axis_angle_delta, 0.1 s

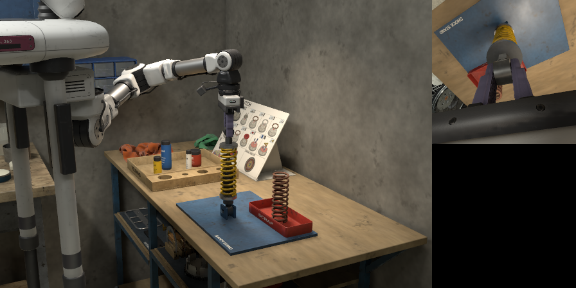R 662 -146 297, 0 0 -100, 48 88 0, 21. Camera -361 -1325 675, 61 75 -26, 77 -64 0

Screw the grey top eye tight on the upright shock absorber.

position: 0.1 0.1 0.0; rotation: 0.01 -0.01 -1.00 28.0; gripper: 4.3
